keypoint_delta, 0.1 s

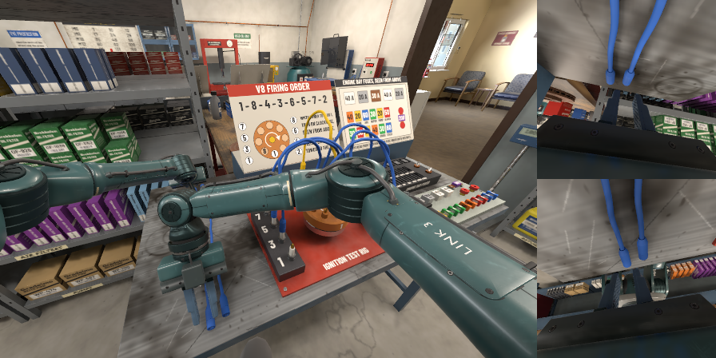R -122 413 160, 18 86 -48, 93 1 37, 23. L -294 411 589, -26 71 66, -93 0 -37, 23. Base. Camera 1342, 0 55 83, 100 0 0

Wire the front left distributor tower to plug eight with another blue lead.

R499520507502500500502500500 L502523500500500500500500500 B500500500
